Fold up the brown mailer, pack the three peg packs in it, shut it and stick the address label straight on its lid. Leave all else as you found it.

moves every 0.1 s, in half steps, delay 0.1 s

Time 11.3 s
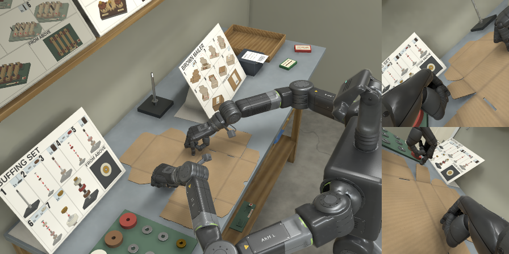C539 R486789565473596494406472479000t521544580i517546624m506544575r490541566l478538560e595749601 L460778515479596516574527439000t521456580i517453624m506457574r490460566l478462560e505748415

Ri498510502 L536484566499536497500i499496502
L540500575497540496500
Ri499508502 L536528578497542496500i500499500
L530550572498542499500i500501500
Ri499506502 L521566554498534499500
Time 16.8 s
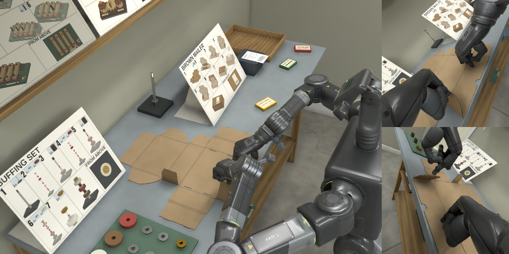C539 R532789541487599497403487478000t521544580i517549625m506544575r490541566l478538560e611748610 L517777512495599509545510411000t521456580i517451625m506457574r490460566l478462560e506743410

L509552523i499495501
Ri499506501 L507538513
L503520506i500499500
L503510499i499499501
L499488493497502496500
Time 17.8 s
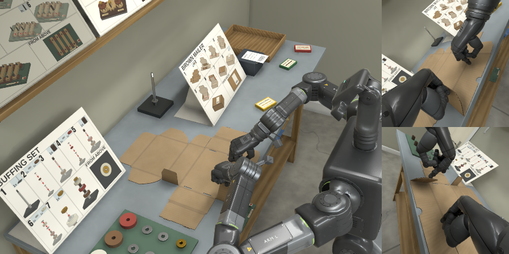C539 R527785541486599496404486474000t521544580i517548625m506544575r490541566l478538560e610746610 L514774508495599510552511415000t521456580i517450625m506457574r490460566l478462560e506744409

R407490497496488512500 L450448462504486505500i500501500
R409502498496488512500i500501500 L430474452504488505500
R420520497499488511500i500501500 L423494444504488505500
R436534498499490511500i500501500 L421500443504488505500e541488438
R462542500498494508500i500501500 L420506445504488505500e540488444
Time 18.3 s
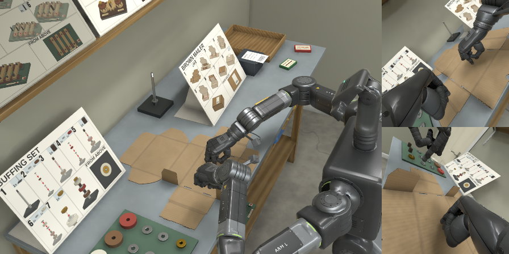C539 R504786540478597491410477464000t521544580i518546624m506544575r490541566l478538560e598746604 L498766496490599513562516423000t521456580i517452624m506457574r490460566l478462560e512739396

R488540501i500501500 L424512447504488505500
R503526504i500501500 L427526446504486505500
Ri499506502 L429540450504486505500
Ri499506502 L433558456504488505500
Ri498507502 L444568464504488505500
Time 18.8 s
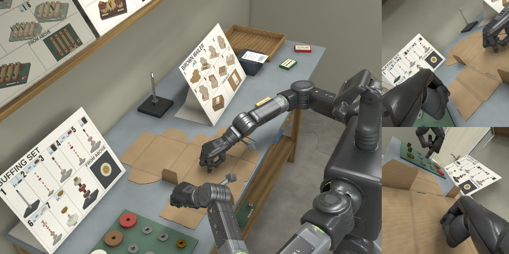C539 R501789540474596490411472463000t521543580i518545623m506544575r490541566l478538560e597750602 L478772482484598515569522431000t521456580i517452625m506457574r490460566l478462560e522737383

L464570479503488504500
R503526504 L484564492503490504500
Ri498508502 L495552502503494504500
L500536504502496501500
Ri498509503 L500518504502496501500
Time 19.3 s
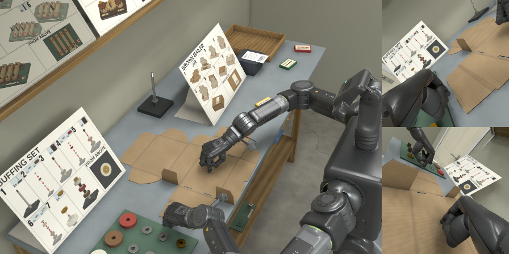C539 R501789540474596489411472463000t521544580i518545623m506544575r490541566l478538560e597750602 L471788478480597516574526438000t521456580i517452625m506457574r490460566l478462560e525740381

hold
Ri499507502
Ri498508502
L500502504
L505500512
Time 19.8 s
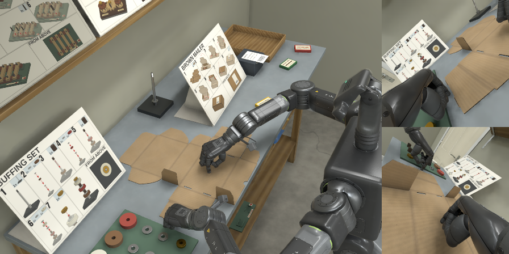C539 R501789540474596489411472463000t521544580i518546623m506544575r490541566l478538560e597750602 L471790478480596517575527439000t521456580i517452624m506457574r490460566l478462560e525740381

Ri498508503 L509498521
L507498517
L502496510
Ri498507502 L502490510
Ri498509503 L503482511500502500500
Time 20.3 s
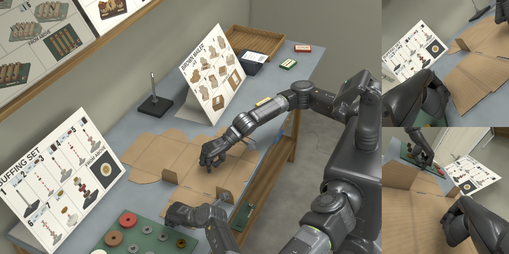C539 R501789540474596490411472463000t521544580i518545623m506544575r490541566l478538560e597750602 L472789480480597516575526439000t521456580i517453624m506457574r490460566l478462560e524741382

L504474513
L506470514
L509470518
L510470523
Ri498509503 L513472527
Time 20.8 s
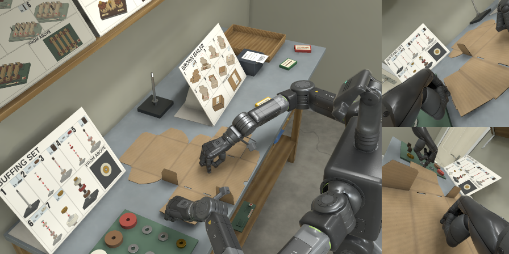C539 R501789540474596490411472463000t521544580i518545624m506544575r490541566l478538560e597750602 L473783481479597516575526439000t521456580i517453624m506457574r490460566l478462560e523740383

L515476532
Ri498511503 L523474543
Ri498512503 L529472558e469504538
Ri498513503 L536482573i500498501e460506551
L542496580i500497501
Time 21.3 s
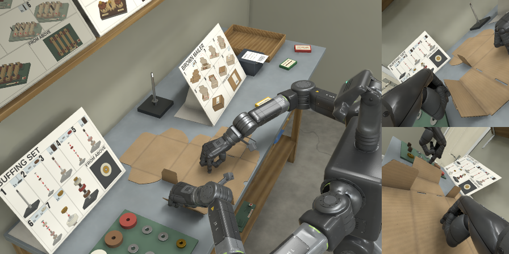C539 R501789540474596490411473463000t521544580i517546624m506544575r490541566l478538560e597750602 L477773489478596517575528440000t521456580i517454624m506457574r490460566l478462560e519741388

Ri498513503 L540522579
Ri498513503 L533536567i499497501
Ri497514503 L516508529
L502466492i499497501
L496432473
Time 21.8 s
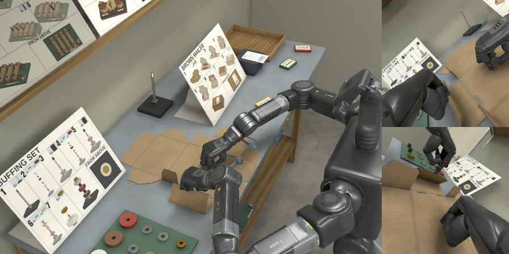C539 R501789540474596489411472463000t521544580i517547624m506544575r490541566l478538560e597750602 L485773504479596516574526439000t521456580i517451625m506457574r490460566l478462560e510745402

L498430474i500501500
L498456486
Ri497515504 L497484496i500502499
Li500501500
hold
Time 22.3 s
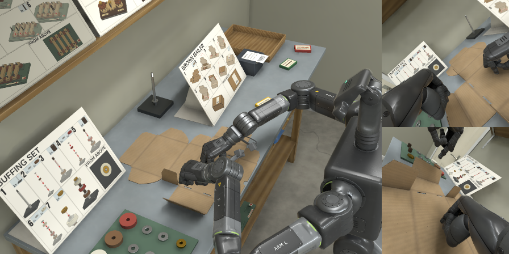C539 R501789540474596489411472463000t521544580i517547624m506544575r490541566l478538560e597750602 L485761499480596517574526439000t521456580i517452624m506457574r490460566l478462560e511739399

Ri498513503 L496502503
Ri497514504
R499504502501510498500
R502462501501526498500
R500420504501540503500i498510502
R506394514502544505500i501495499e487458500
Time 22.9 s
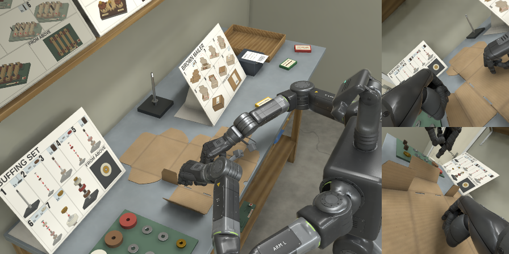C539 R501787540475596492408473470000t521544580i515560627m506544575r490541566l478538560e596750602 L484762499480597516575526439000t521456580i517452625m506457574r490460566l478462560e511740399

R511406535501544507500i501491498e495456504 L501500521500506500500
R511428565502544505500i502490498 L490506562500516500500
R509460591502544505500 L479516597500524500500e466512575
R509482604502542505500i501495499 L473520608500526500500e467512580
R512498603502542505500 L474522602500526500500
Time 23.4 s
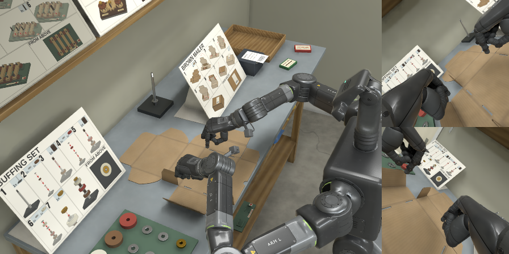C539 R502766553468595504406468508000t521544580i517552626m506544575r490541566l478538560e597742604 L482764510482597518568526431000t521456580i517452625m506457574r490460566l478462560e506741408

R513506601502544505500 L477528596502526501500
R513518597500542504500 L480540591501526503500
R514528595502542505500e522516509 L481554585502526501500
R515546589502538505500e523520508 L484572566502526501500
R513562579501528503500 L490590537502526501500
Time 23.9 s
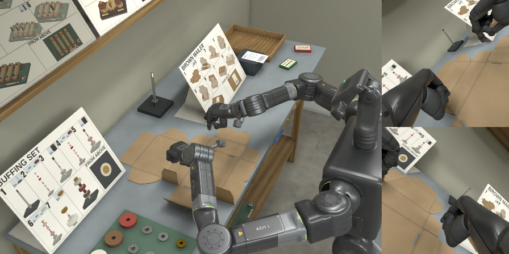C539 R504769581468593517417464543000t521544580i517549625m506544575r490541566l478538560e605745608 L475773536487597522550525417000t521456580i517452625m506457574r490460566l478462560e501746428

R509568561502516501500 L495586513502522501500
R502568535502506501500 L500568500
R498558517 L499538497
R495548506 L502528496
R495532502
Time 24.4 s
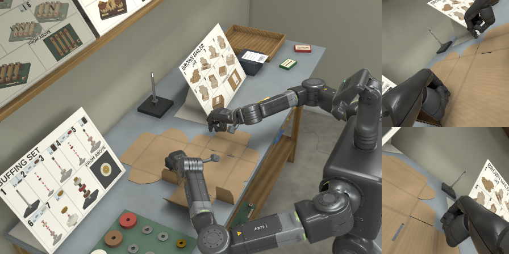C539 R506786595469593522425462554000t521544580i517549625m506544575r490541566l478538560e610753608 L474789541490596525537527411000t521456580i517453624m506457574r490460566l478462560e502753431

R496516500
Ri500499500
hold
Li500498501
R497500496
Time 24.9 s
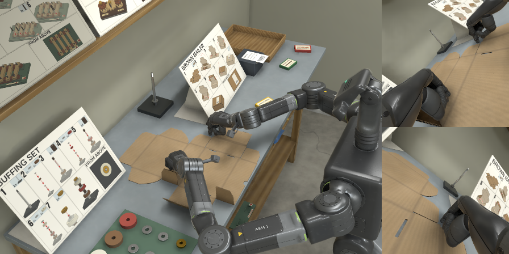C539 R505790595469592522425462554000t521544580i517548625m506544575r490541566l478538560e610755607 L474789541489596526537528411000t521456580i517453624m506457574r490460566l478462560e503754431

R492498485e486494497
R490498481 Li499497501
hold
R497494494 Li499496501
R498488495
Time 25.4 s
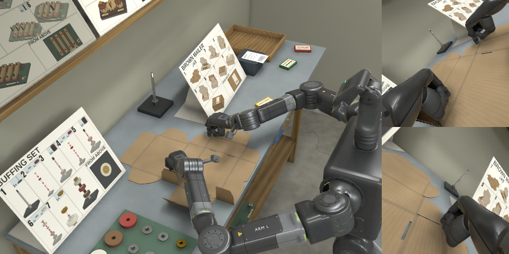C539 R504790593469593522425462554000t521544580i517547624m506544575r490541566l478538560e607754607 L473789541489596526537528411000t521456580i517454624m506457574r490460566l478462560e502754431

R497480494
R497472494i500501500
R495468493i500501500 Li499496501
R494470490
R493474487500494500500
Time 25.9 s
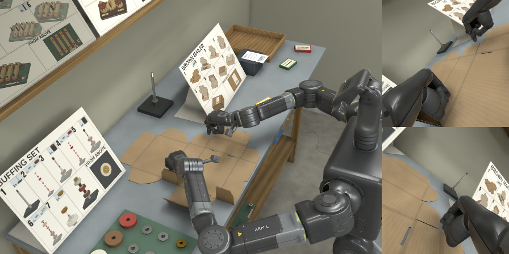C539 R503784591469593522424462554000t521544580i518546624m506544575r490541566l478538560e606752607 L473789541489596526537528411000t521456580i517454624m506457574r490460566l478462560e502754431

R491476486500484500500i500502501
R487474482498472499500
R483468473497460496500e507470508
R475468462497452494500i499501500e499464506
R465474450497446492500
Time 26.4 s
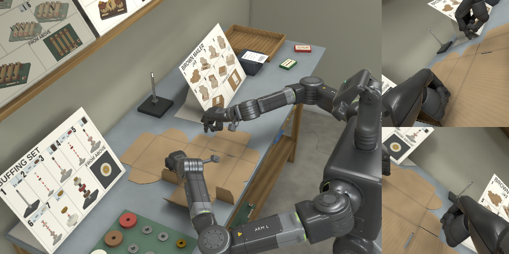C539 R500778586467593515415464538000t521544580i518547624m506544575r490541566l478538560e606748608 L473789541489596526537528411000t521456580i518454624m506457574r490460566l478462560e502754431

R459494440497440489500 Li499495502
R456516437499436488500
R462538444498442490500 Li499494502
R470552457498456495500 L502526496i499493502
R481556472499474497500
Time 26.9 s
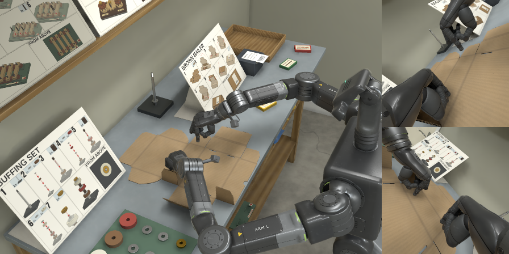C539 R490778571473596498404473491000t521544580i518546624m506544575r490541566l478538560e599743605 L474789541489596526537528411000t521456580i517453624m506457574r490460566l478462560e502754431

R491548486500488500500
R498532495 Li499493502
R500514500
R502488505
R507458513e506472510 Li499492502
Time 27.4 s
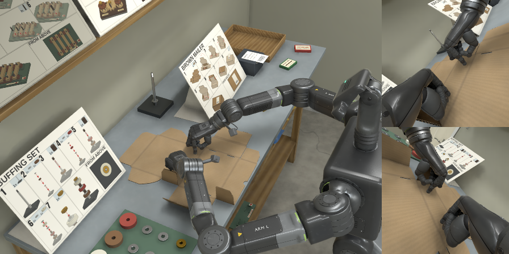C539 R488788566474596494406474479000t521544580i518546624m506544575r490541566l478538560e596748602 L474789541490596526537528411000t521456580i517453624m506457574r490460566l478462560e502754431

R516440526499516502500 L510510494e499492497
R525438538500540504500 L523480487492500498500
R535434536499548506500 L545462478490500497500
R544424516499532502500 L569460468492500498500i500499500
R560430502498516495500 L583476458492500498500i500502500
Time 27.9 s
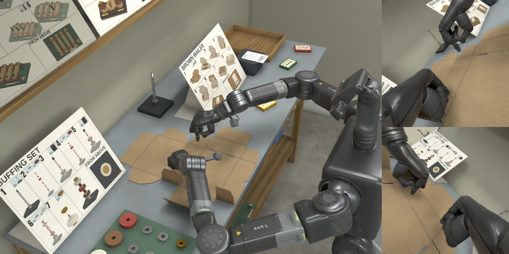C539 R492775574471596500404471500000t521544580i518546624m506544575r490541566l478538560e602741607 L478786539491597522537524410000t521456580i517449625m506457574r490460566l478462560e502751429

R581458495500510491500 L585490454493500496500i500502500
R598484497500510491500 L584496456493500496500
R603496497498508490500e568488526 L585498459493500496500
R605504498498508490500e569490523 L585500459493500496500e504492475
R605510498498508490500e571494519 L586502457493500496500
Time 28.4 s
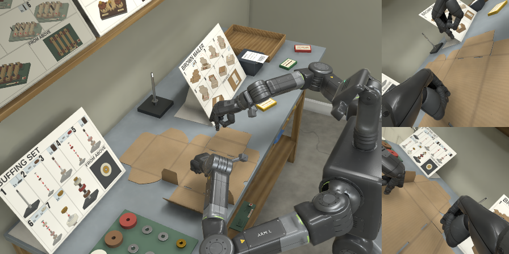C539 R514765574476597502404476511000t521544580i518546624m506544575r490541566l478538560e615735613 L500783528493598516538518409000t521456580i517453624m506457574r490460566l478462560e504749420

R603520497498510490500e570502516 L580510458493500496500
R598532497498510490500e570506512 L571526463491500495500
R590548497498508490500 L550538474
R581560500498508490500 L524540488
R564572499498508490500 L506536497
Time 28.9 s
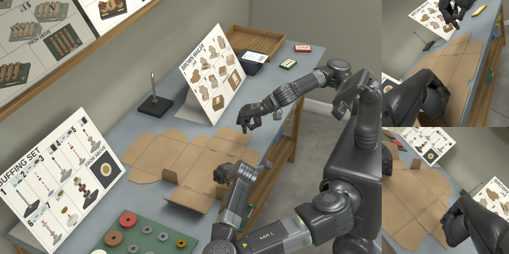C539 R539772573483599503404483520000t521544580i518546624m506544575r490541566l478538560e633736616 L518787518495599511538512408000t521456580i517453624m506457574r490460566l478462560e505750415

R536568496499508493500 L502526496i500498501
R512560495498506495500
R500548496500504496500
R496532498 Li499497501
Li499496501
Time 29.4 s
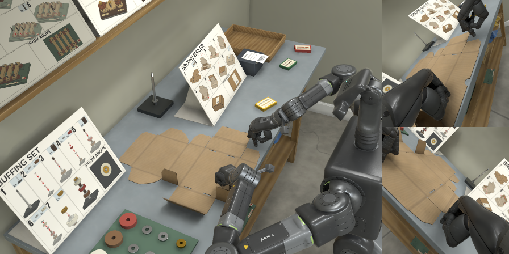C539 R549788573489599503404489526000t521544580i518546624m506544575r490541566l478538560e639743616 L519789518495599512538513409000t521456580i518455624m506457574r490460566l478462560e506751415

R500502500498500499500i500502501 Li499495502
hold
Ri500502501
R496502495i499502501 Li499495502
R490500484
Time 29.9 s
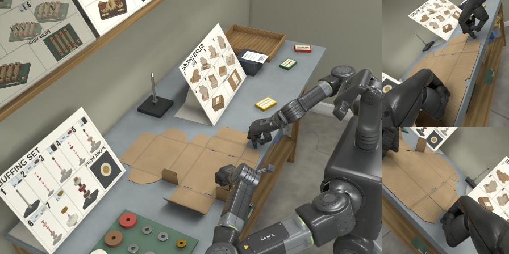C539 R549789573489599503404489527000t521544580i518547624m506544575r490541566l478538560e639743616 L519789518495599512538513409000t521456580i517454624m506457574r490460566l478462560e506751415

R490498481i499503501 Li499494502
Ri500502501
R495496497
R496488495 Li499493502
R494478495e490484502
